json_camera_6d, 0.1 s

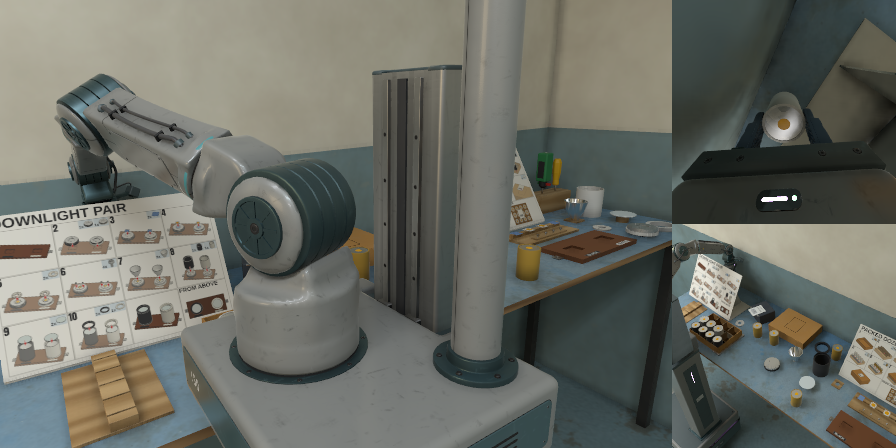R -509 87 1084, 8 93 36, 90 9 -42, 54. Base. Camera 469, -3 -96 -27
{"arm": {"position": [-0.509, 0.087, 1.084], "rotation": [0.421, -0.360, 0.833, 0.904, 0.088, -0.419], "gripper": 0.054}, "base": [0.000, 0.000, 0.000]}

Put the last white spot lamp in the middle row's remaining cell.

{"arm": {"position": [-0.504, 0.070, 1.076], "rotation": [0.513, -0.318, 0.798, 0.855, 0.108, -0.507], "gripper": 0.044}, "base": [0.000, 0.000, 0.000]}
